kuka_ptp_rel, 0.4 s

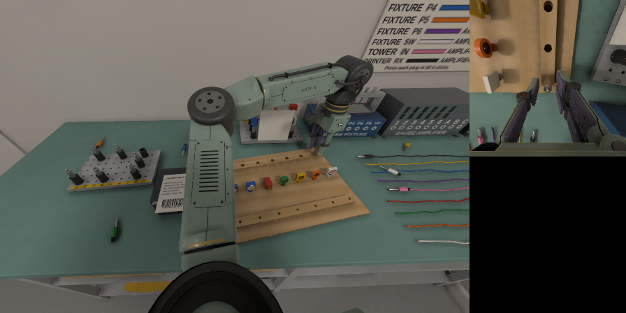R joints 3 108 85 85 -108 -96 2, 600 -413 55, 0 0 -100, 100 -4 0, 28. Torso joints 569. Base. Camera 235 -20 451, 69 -18 -70, -25 -97 0

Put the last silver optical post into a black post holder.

PTP_REL {A1 -0.02, A2 0.65, A3 0.82, A4 -0.01, A5 -0.69, A6 0.72, A7 0.19}
GRIP(0.0)
